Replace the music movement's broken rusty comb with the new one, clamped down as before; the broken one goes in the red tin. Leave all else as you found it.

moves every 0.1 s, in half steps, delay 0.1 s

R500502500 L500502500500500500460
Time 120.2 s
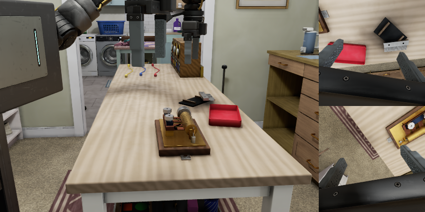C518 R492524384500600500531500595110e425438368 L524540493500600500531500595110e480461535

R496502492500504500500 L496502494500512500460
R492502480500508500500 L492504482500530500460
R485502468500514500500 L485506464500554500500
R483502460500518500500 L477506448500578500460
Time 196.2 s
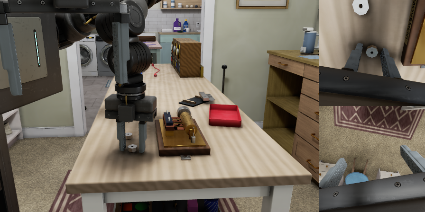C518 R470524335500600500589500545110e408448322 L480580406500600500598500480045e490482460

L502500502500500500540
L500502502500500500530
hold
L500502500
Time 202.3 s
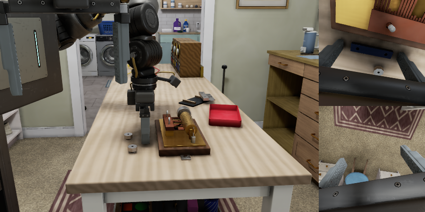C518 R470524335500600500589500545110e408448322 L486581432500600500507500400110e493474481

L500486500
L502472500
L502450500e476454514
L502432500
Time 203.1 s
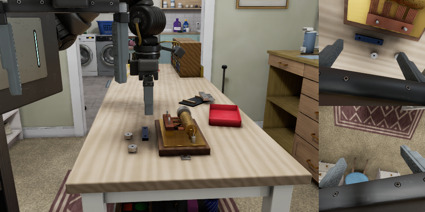C518 R470524335500600500589500545110e408448322 L490559430500600500506500400110e486461486

L565516473
L544540481e511524470
L520550494
L506544500
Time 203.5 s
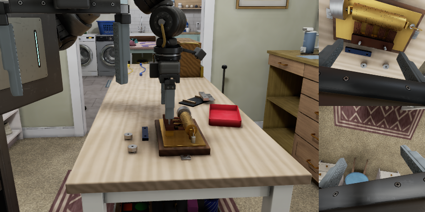C518 R470524335500600500589500545110e408448322 L502563425499600500507500400110e487464481

L500536500
L500530500
L500518500
hold
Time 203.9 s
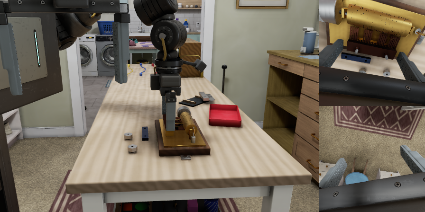C518 R470524335500600500589500545110e408448322 L502570425499600500507500400110e490468479

hold
hold
hold
L502502502500500500481
hold
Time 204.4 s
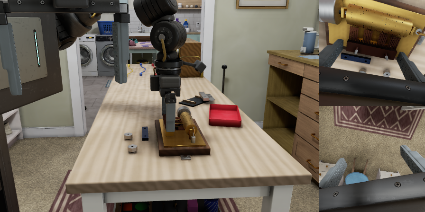C518 R470524335500600500589500545110e408448322 L502570425500600500507500400110e490469479

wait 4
L500502500500500500493
L500502500500500500504
hold
hold
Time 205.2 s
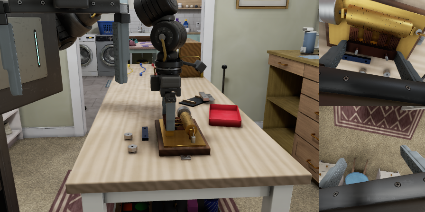C518 R470524335500600500589500545110e408448322 L502570425500600500507500400096e490469479

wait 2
L500486502
L500470502
L500456500
L504450504500502500500
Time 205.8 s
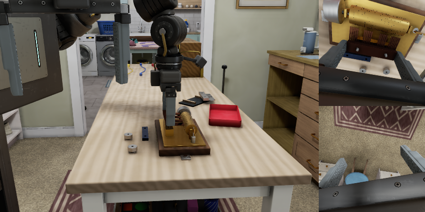C518 R470524335500600500589500545110e408448322 L502566425500600500507500400096e489467480

L527454525500506500500
L551462549500510500500e499484548
L569478569500510500500e509500558
L578494576500510500500e519518560
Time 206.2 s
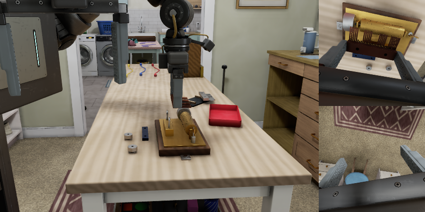C518 R470524335500600500589500545110e408448322 L507557430500600500502500400096e488462486

L580502580500510500500e525532561
L578502578500510500500e521528552
L578502576500510498500e517526544
L578504574500510498500
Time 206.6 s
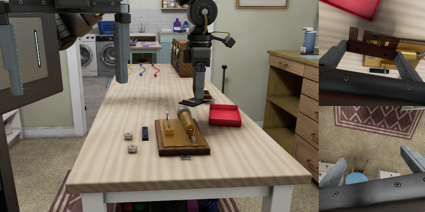C518 R470524335500600500589500545110e408448322 L526556448499600500494499400096e492468498

L576518574502512500500
L569532569502512500500e516534520
L551552549500512498500e522546520
L529566529500510498500
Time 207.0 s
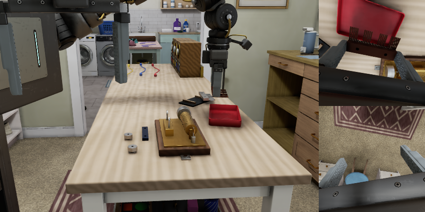C518 R470524335500600500589500545110e408448322 L541560463499600500486500401096e496474504

L512556512
L502538502e512530506
L498518498e508520506
hold
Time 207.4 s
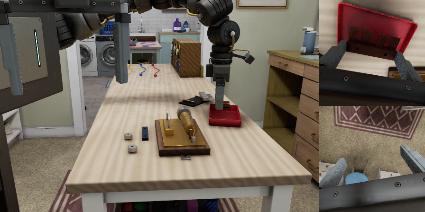C518 R470524335500600500589500545110e408448322 L543570465500600500482500402096e499483506

hold
L502516500
L504530498
L506536498500498500500
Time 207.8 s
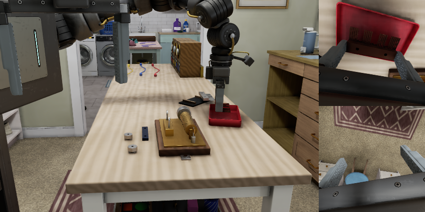C518 R470524335500600500589500545110e408448322 L543571466500600500482500402096e500485506

L504534498
L502528500
L500522500
L500512500
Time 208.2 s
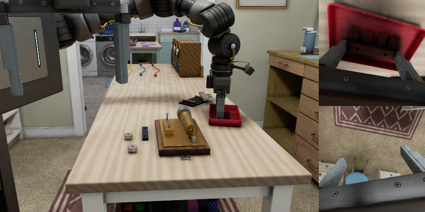C518 R470524335500600500589500545110e408448322 L544579465500600500483500401096e502489506

hold
hold
hold
L500506502500500500510
hold
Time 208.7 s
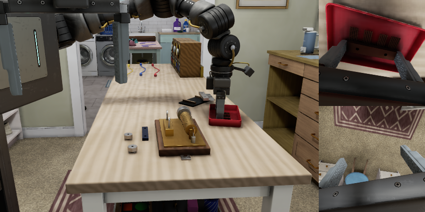C518 R470524335500600500589500545110e408448322 L544579465500600500483500401096e502490506

hold
hold
L500492500
L500478500
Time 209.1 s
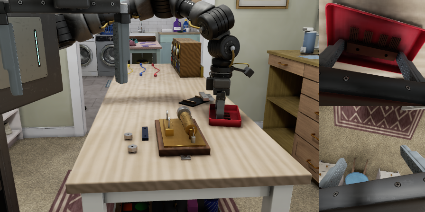C518 R470524335500600500589500545110e408448322 L544580465500600500483500401106e502490506

L500462500
L500450500500498500500
L500438508500494500500
L498422522500492500500
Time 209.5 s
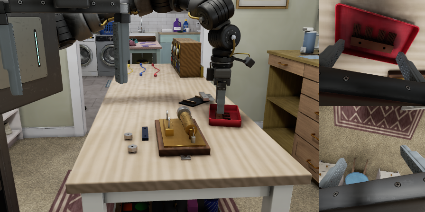C518 R470524335500600500589500545110e408448322 L544572465500600500484500401106e500486506

L495428548500490500500
L492450576500490502500
L490476596500490502500
L490494604500492500500e476486579
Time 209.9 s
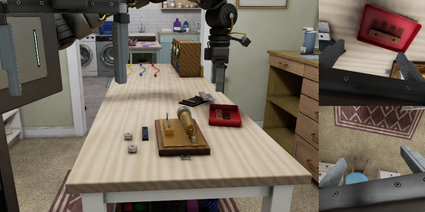C518 R470524335500600500589500545110e408448322 L543557477500600500491500400106e496478514

L490502604500492500500e472490579
L490502602500492500500
L488506602500492500500
L488518602502490500500
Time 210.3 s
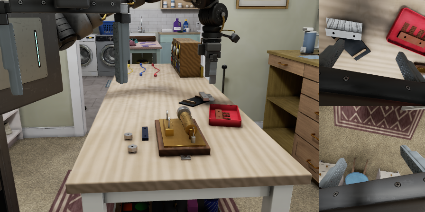C518 R470524335500600500589500545110e408448322 L541557499500600499497499400106e491476531

L492532584502490500500
L495550558500492502500
L499552530500494502500
L500542512
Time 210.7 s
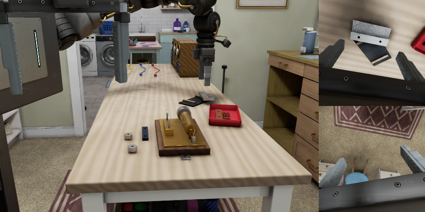C518 R470524335500600500589500545110e408448322 L539564515500600499504499400106e487481544

L500526502
hold
hold
hold
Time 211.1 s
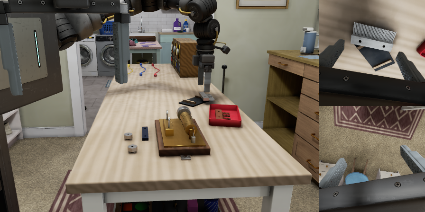C518 R470524335500600500589500545110e408448322 L539569516499600500505500400106e488485545

L500502500
L500510500500500500504
L502522500
L502530500
L502532502500498502500
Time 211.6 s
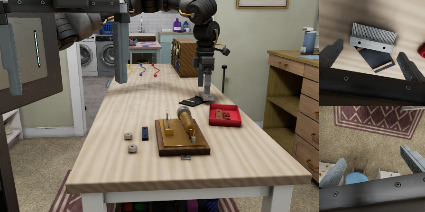C518 R470524335500600500589500545110e408448322 L539571515499600500505500400110e488486545

L500530500
L500524500498500500500
L500516500
hold
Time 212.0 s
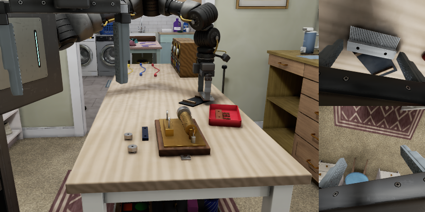C518 R470524335500600500589500545110e408448322 L539577516499600499505499400110e489489545

L500504500
hold
hold
L500502500500500500481
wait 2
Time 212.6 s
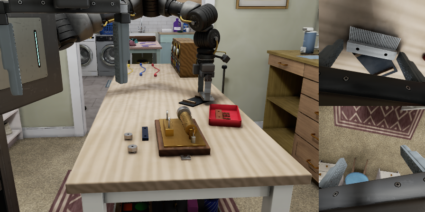C518 R470524335500600500589500545110e408448322 L539577516499600499505499400110e489489545

hold
hold
L500502500500500500493
L500502500500500500504
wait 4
L500486500
L500464500e492470494
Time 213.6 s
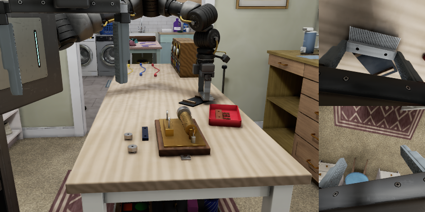C518 R470524335500600500589500545110e408448322 L539577516499600499505499400096e489489545

L498436498
L496416490502500498500
L485414464
L475428439
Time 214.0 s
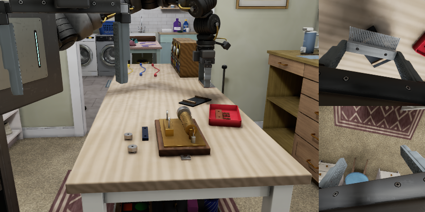C518 R470524335500600500589500545110e408448322 L539562514500600500505500400096e487482544

L466458415
L460484401
L456498395e513480456
L456502395e513480450
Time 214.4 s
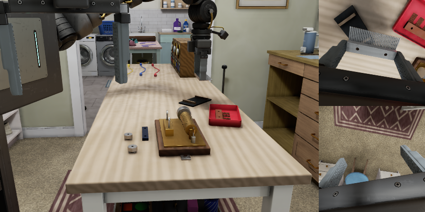C518 R470524335500600500589500545110e408448322 L532554498500600500505500400096e487476538

L458504397e511476442
L456504395e509472434
L456500395e509474430
L456500397500498500500e511484428
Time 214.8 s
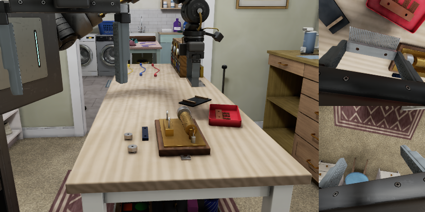C518 R470524335500600500589500545110e408448322 L523554476500600500505500400096e490471526

L456502395e510490424
L458502395e508492420
L458502397e504492418
L458502395e502492414
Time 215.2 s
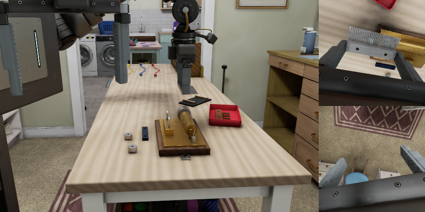C518 R470524335500600500589500545110e408448322 L513554451500600501506501400096e492469509

L458504399e498496414
L460508405e496500416
L468516425e497506434
L479524446498500500500e499512452
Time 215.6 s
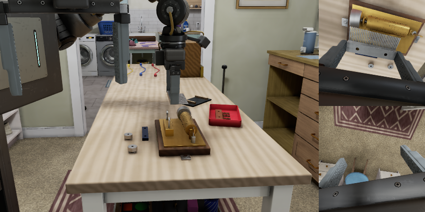C518 R470524335500600500589500545110e408448322 L504555430500600501506501400096e492469491

L489526474e504514476
L498524492e504510492
L500520502
L500516502
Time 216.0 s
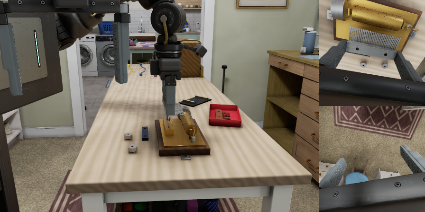C518 R470524335500600500589500545110e408448322 L502560425500600500506500400096e493472484

L500508500
hold
L500502502
L500502502
hold
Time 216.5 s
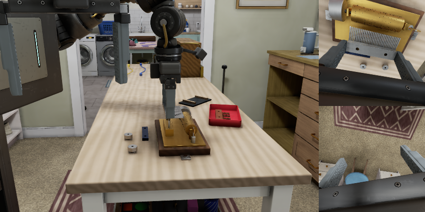C518 R470524335500600500589500545110e408448322 L502562425500600500506500400096e494473484

hold
L500502500
L500506500
L500508500
L500512502
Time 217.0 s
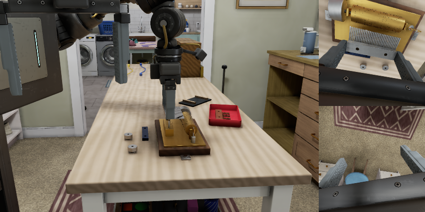C518 R470524335500600500589500545110e408448322 L502562425500600500506500400096e494473483

L500512502
L500514502
L500512500
L500512500
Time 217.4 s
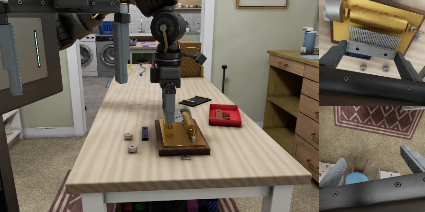C518 R470524335500600500589500545110e408448322 L502565425500600500506500400096e495475483

L500512500
L500514502
L500514502
L500514502
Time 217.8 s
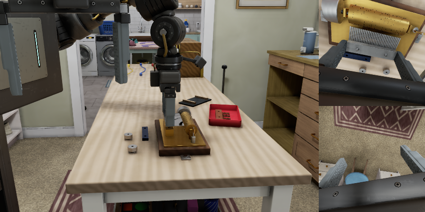C518 R470524335500600500589500545110e408448322 L502567425500600500506500400096e495476483

L500512500
L500512500
L500512500
L500512502
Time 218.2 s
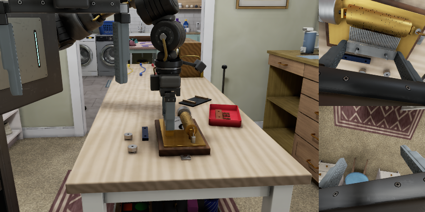C518 R470524335500600500589500545110e408448322 L502570425500600500506500400096e496478482

L500502502
hold
hold
hold
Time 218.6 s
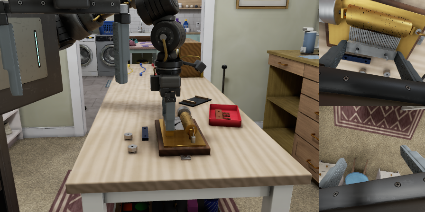C518 R470524335500600500589500545110e408448322 L502570425500600500506500400096e496478483

hold
hold
L500502500500500500512
hold
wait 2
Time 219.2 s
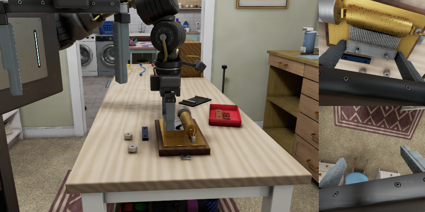C518 R470524335500600500589500545110e408448322 L502570425500600500506500400107e496478483

L500498502
L500484502
L500470502
L500458500
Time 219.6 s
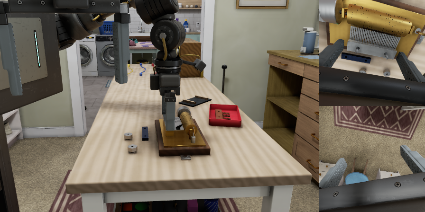C518 R470524335500600500589500545110e408448322 L502569425500600500506500400108e496477483

L490454504
L462458517
L439480529
L435518531
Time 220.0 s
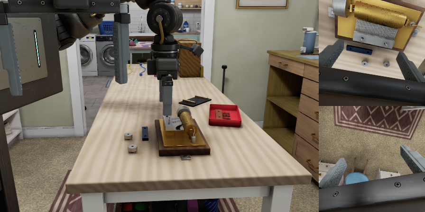C518 R470524335500600500589500545110e408448322 L498559426500600500506500400108e493471486

L445552527e510518508
L466570515e516532496
L486568506e516536488
L496552502
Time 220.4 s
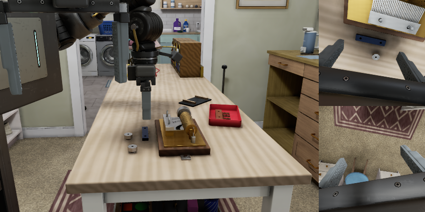C518 R470524335500600500589500545110e408448322 L487566432500600500506500400108e495475488

L498532502
L500516502
hold
hold
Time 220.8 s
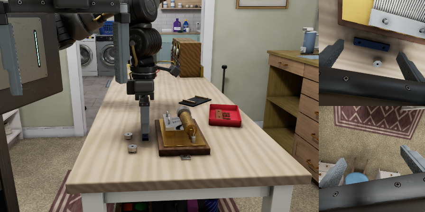C518 R470524335500600500589500545110e408448322 L486574432500600500506500400108e497480487

L500510500500500500488
L500520502
L500526502
L500526500
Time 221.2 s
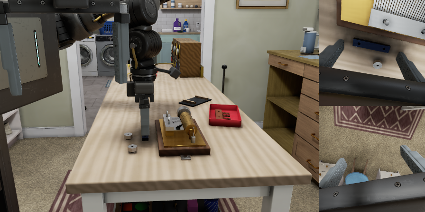C518 R470524335500600500589500545110e408448322 L486576432500600500506500400100e498481486

L500522500
L500516500
L500510500
hold
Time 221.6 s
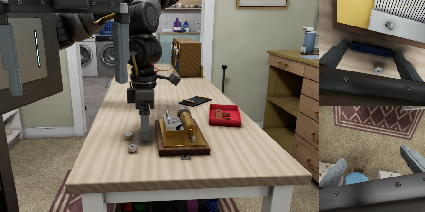C518 R470524335500600500589500545110e408448322 L486580432500600500506500400096e499484486

hold
L500502500500500500479
hold
hold
hold
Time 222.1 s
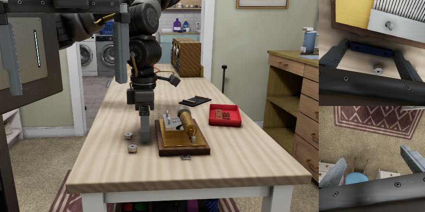C518 R470524335500600500589500545110e408448322 L486580432500600500506500400088e499484485

hold
hold
L500502502500500500494
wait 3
L502486500
L502468500
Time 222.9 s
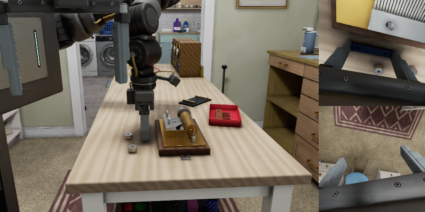C518 R470524335500600500589500545110e408448322 L486580432500600500506500400081e499484485

L500442500
L502422500
L512410496e468430515
L526410489
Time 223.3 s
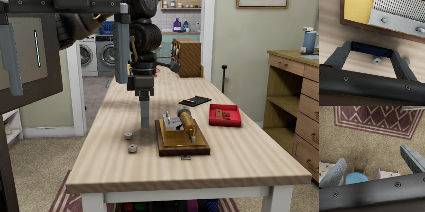C518 R470524335500600500589500545110e408448322 L487569432500600500506500400081e496477488

L550436479
L569474471
L563508473
L546528481
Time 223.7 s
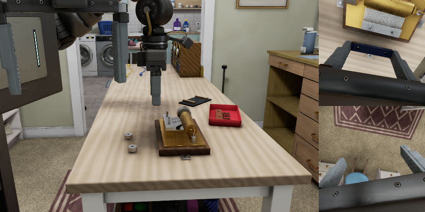C518 R470524335500600500589500545110e408448322 L496555428500600500506500400081e492469487

L522530492
L506522500
L500516502
L500516500
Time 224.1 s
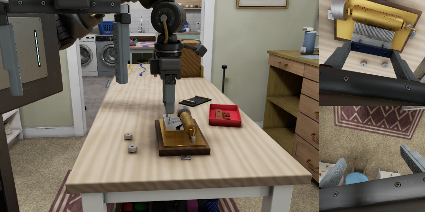C518 R470524335500600500589500545110e408448322 L502560425500600500506500400081e494472484

L500512500
hold
hold
hold
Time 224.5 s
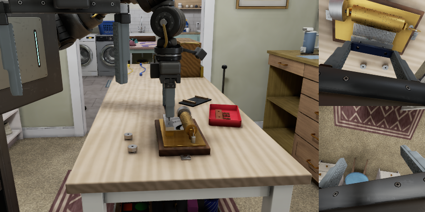C518 R470524335500600500589500545110e408448322 L502562425500600500506500400081e494474484

hold
hold
L500506500
L500508500500498502500
L500510502
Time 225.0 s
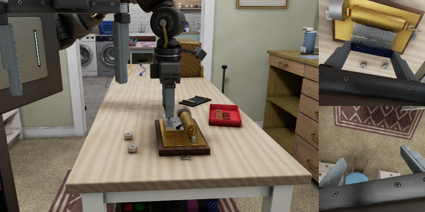C518 R470524335500600500589500545110e408448322 L502562425500600500506500400081e494474484

L500512502
L500514500
L500514500
L500514502
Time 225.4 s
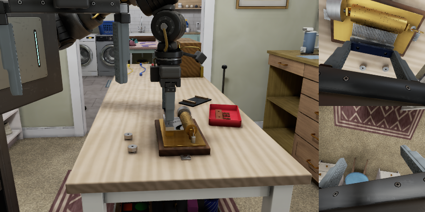C518 R470524335500600500589500545110e408448322 L502564425499600500507500400081e495475483

L500514502
L500516502
L500502502
hold
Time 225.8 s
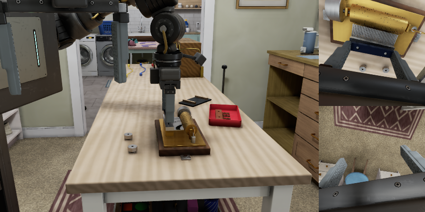C518 R470524335500600500589500545110e408448322 L502565425500600500507500400081e495476483

hold
hold
hold
hold
